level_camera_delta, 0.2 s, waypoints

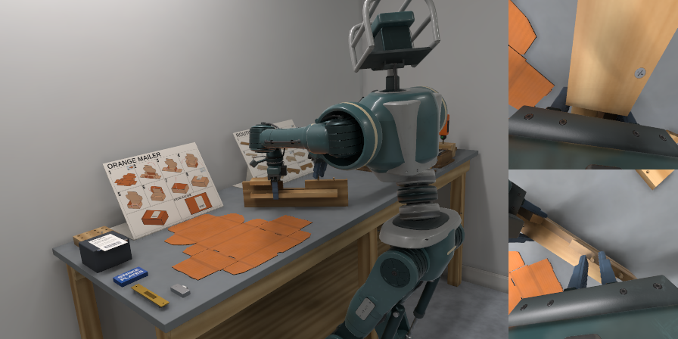R 216 458 1631, -19 94 29, 83 0 55, 20. L 49 528 1645, 1 100 0, 19 0 98, 58. Base. Camera 590, -2 25 97, 100 8 0

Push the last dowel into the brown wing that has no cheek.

R500495500500500499500 L499501501499500500460 B500500500
